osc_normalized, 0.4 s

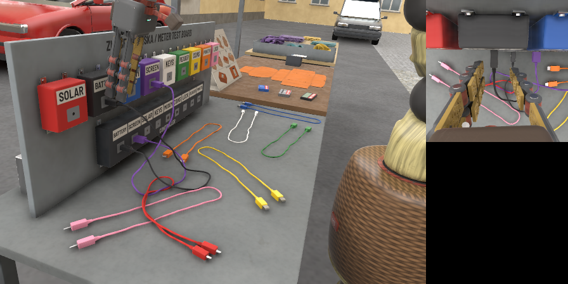R 763 122 243, 21 -6 -98, -23 -97 1, 40. Base. Camera 539 814 435, 3 -92 -39, -99 -7 8

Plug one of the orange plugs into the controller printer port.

[-0.454, -0.347, 0.095, -0.005, 0.010, 0.574, 0.40, 0.000, 0.000, 0.000]
